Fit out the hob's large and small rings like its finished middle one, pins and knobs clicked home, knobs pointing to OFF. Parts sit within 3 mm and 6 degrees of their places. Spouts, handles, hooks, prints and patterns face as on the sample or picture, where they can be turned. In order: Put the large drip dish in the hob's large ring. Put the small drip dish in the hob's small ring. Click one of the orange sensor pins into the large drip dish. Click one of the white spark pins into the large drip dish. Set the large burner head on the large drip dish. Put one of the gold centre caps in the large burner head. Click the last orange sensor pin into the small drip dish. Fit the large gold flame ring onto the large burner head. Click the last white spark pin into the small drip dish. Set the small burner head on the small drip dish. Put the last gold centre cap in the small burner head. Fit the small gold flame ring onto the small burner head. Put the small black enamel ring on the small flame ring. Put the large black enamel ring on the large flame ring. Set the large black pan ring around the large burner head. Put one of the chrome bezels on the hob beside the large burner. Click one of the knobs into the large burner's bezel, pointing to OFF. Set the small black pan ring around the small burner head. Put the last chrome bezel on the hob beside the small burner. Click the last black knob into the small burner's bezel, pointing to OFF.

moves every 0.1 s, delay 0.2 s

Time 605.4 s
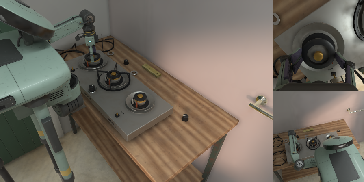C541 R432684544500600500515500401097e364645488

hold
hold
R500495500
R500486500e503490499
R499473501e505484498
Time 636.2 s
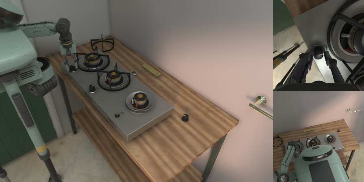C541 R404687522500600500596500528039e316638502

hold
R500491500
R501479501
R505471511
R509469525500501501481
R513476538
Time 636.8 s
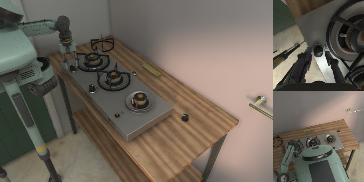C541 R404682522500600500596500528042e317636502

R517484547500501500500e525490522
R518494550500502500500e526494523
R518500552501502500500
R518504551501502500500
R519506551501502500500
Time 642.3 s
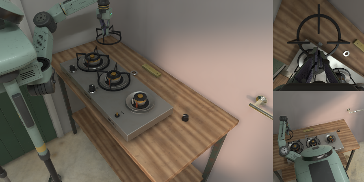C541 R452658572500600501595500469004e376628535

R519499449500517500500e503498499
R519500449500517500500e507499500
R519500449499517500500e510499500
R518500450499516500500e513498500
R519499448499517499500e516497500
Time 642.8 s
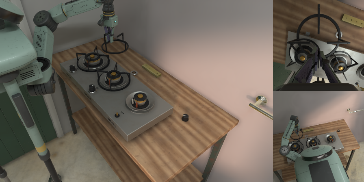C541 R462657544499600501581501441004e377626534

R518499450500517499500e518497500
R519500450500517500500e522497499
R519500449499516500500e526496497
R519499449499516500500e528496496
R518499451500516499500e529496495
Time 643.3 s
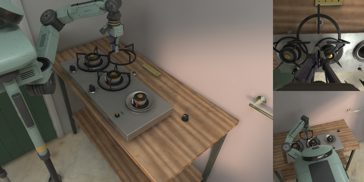C541 R471657520499600500561501420004e387624534

R519500449500517499500e532495493
R518500449500517500500e534495491
R518499448500517500500e541503492
R519500449499517499500e546511492
R519503451499516499500
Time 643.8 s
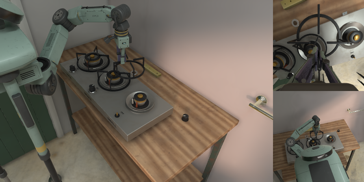C541 R482657489499600501529501404004e404621530

R518507450499516500500
R517513451500516499500
R516519455500515499500e533505483
R512523466500511499500e524506488
R509524478499507499500e517509494
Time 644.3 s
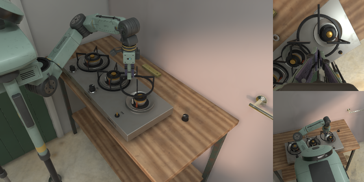C541 R492662461499600500498500400004e428625522

R504519490499504500500e508508499
R501511498
R500504500
R500501501
hold
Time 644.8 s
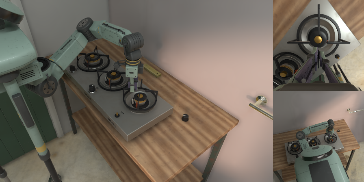C541 R496672453499600500489500401004e437628519

R500499500500500499500
hold
hold
R500504501
R501510501
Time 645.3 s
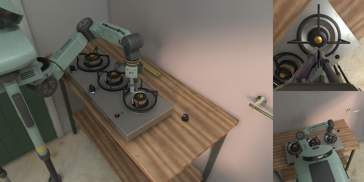C541 R496672453500600500489500401004e437629519

R501512501
R500510500
R499509500
R500508500
R500504500
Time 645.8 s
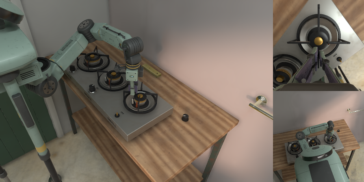C541 R496677453500600500489500401004e437631520

hold
hold
hold
R500500500500500500510
R500500500500500500508
hold
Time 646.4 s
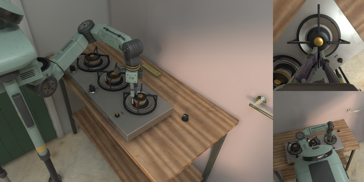C541 R496679453500600500489500401004e437632520

hold
R500498500
R500489500
R500479502
R500471512500498500500e491487500
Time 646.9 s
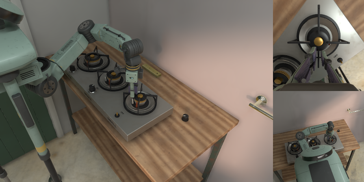C541 R496679453500600500489500401014e437632520

R500470525500497500540e485488504
R501482539500496500540e480497512
R501497549500496500540e476506518
R501505555500495500540e475510520
R500508553500495500534e477511518
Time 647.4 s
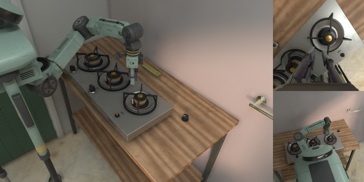C541 R496666467500600500494500400026e431628522

R501509554500495500500e479511516
R501509554501495500500e480511514
R500509555501495500500e481510512
R500510553501495500500e483510510
R501510552501495500500e484510509
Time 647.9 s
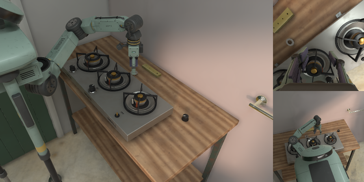C541 R496670493500600499502499400064e418634532

R501512553500495500500e487510508
R501514552500495500500e489510507
R501518549501496500500e492511506
R501528541501497500500e493515506
R500538531501497500500e493520507
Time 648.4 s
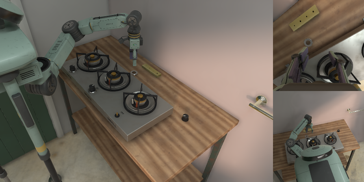C541 R496677525500600499512499401064e410640537

R500541516e493522507
R500536504e496517505
R500525500
R500514500
R501505499
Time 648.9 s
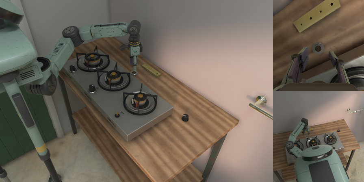C541 R496697536499600500515500401064e408650540

hold
R500500500
hold
hold
hold
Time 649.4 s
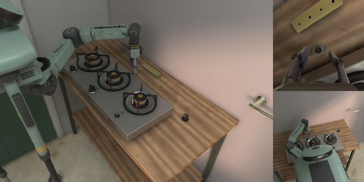C541 R496699536500600500515500401064e407652541

R500510500
R499519501
R499519501
R500512500
hold
hold
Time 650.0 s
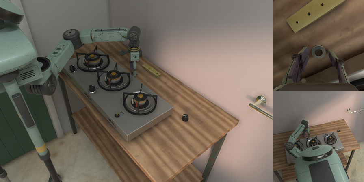C541 R496705537500600500515500401064e407655541

R500500500500500500493
hold
R500501500
hold
R500500500500500500478
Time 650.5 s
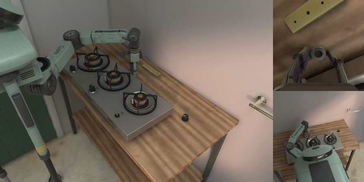C541 R496706537500600500515500401057e407656541

hold
hold
hold
hold
hold
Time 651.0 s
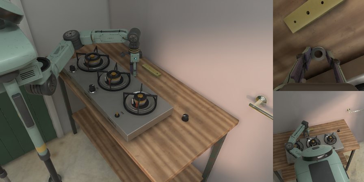C541 R496706537500600500515500401047e407656541

hold
hold
R500499500
R499490498e499492499
R499479495e499486498
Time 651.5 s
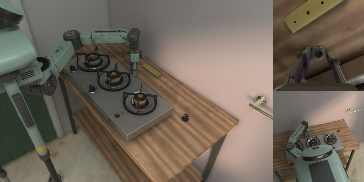C541 R496706537500600500515500401046e407656541

R498468486e500483497
R497461475e501480496
R495460469500500500500e502479495
R495460466e503479494
R495462464e505479493
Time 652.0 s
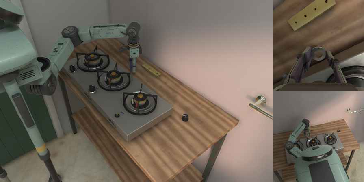C541 R495693530500600500515500401046e407649540

R495464462e506479492
R494470458e507482492
R493478454e508484492
R492487450e509487492
R492494448e511489492
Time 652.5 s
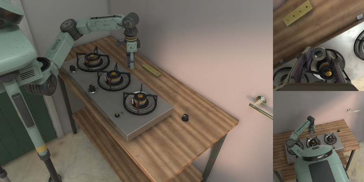C541 R492673510500600500515500401046e409637536

R493499447e514491492
R493501447e516491490
R492501448e517491489
R492501448e519490487
R493501447e523491485
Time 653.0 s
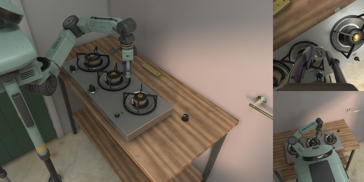C541 R488670482500600501515501401046e416630531

R493501447e531502485
R493502447e532503483
R493505449e530499480
R492511450e535508479
R493516454e533511480
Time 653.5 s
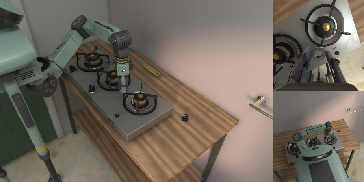C541 R484671453500600501515500401046e430628523

R495522465
R497524478
R499518490
R500511497
R500505500
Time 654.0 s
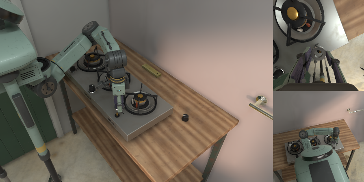C541 R481680431500600501515501401046e445631513

hold
hold
hold
hold
R494505500
R490510500
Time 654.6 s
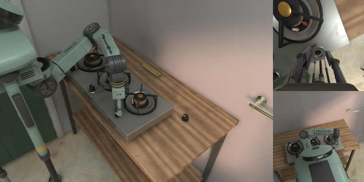C541 R481683430500600500515500401046e446632513

R492513500
R497513500
R500512500
R500511499
hold
